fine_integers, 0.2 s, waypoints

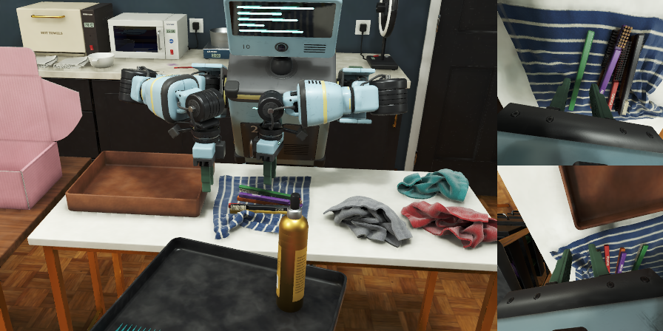R 584 -165 904, 1 1 -100, -100 0 -1, 31. L 445 -14 862, 1 1 -100, 98 -22 1, 35. Base. Camera 1674 38 1477, -90 -8 -43, -9 100 1
58433,-16536,90373,-22118,22122,-70,3098,44526,-1444,86176,-24516,-19626,-199,3500,0,0,0

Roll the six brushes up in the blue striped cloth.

58434,-16528,90373,-22149,22108,-79,3098,44525,-1446,85711,-24598,-19520,-201,3500,4,0,0
